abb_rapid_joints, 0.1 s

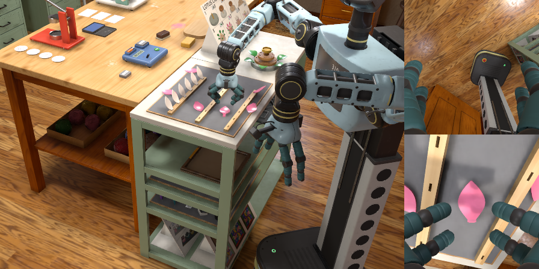R joints 20 95 -41 129 -100 70 60, 332 -354 911, 0 0 -100, -93 36 0, 40, tips 19 -28 112, 19 28 113, -19 28 113, -19 -28 112. L joints -14 128 25 99 -53 90 -53, 431 349 1190, 0 0 -100, 24 -97 0, 112, tips 19 66 131, 19 -66 131, -19 -66 131, -19 66 131. Torso joints 737. Base. Camera 855 1163 1918, -22 -78 -59, -97 25 3
T_ROB_R: MoveAbsJ [19.6,94.8,-40.9,129.3,-100.2,70.4,59.7], vmax, fine, tool0;
T_ROB_R: g_MoveTo 40.1;
T_ROB_R: Set_thumb [18.6,-27.9,112.2];
T_ROB_R: Set_index [18.6,28.3,112.8];
T_ROB_R: Set_middle [-18.6,28.3,112.5];
T_ROB_R: Set_ring [-18.6,-28.1,112.4];
T_ROB_L: MoveAbsJ [-14.5,127.7,25.5,99.0,-52.9,90.4,-53.3], vmax, fine, tool0;
T_ROB_L: g_MoveTo 111.7;
T_ROB_L: Set_thumb [18.6,66.1,131.0];
T_ROB_L: Set_index [18.6,-66.1,131.0];
T_ROB_L: Set_middle [-18.6,-66.1,131.0];
T_ROB_L: Set_ring [-18.6,66.1,131.0];
Set_torso [737.5];
Set_base [0.0,0.0,0.0];

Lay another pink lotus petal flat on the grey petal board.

T_ROB_R: MoveAbsJ [17.9,92.4,-42.3,128.0,-104.0,69.2,60.6], vmax, fine, tool0;
T_ROB_R: g_MoveTo 33.3;
T_ROB_R: Set_thumb [18.6,-26.0,111.2];
T_ROB_R: Set_index [18.6,24.8,111.3];
T_ROB_R: Set_middle [-18.6,24.8,111.1];
T_ROB_R: Set_ring [-18.6,-24.6,110.9];
T_ROB_L: MoveAbsJ [-14.5,127.8,25.5,99.0,-52.9,90.4,-53.3], vmax, fine, tool0;
Set_base [-0.2,-0.1,0.0];
